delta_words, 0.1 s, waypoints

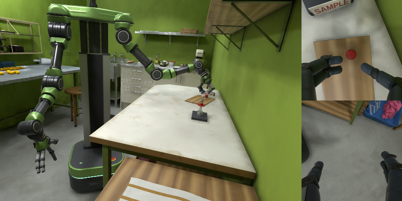R -524 651 785, 27 94 -22, 6 -24 -97, 126, tips 0 -75 146, 12 74 147, -12 74 147. L 489 334 1367, 22 97 9, 65 -8 -76, 36, tips 0 27 130, 12 -26 131, -12 -26 131. Base. Camera 1236, 2 30 95, 100 -7 0

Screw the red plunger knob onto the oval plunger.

R right 0 tipaway 0 L right 11 down 9 away 7 tipnear 4 tipleft 10 close 1t500500500i500500500m500500500 B500500500
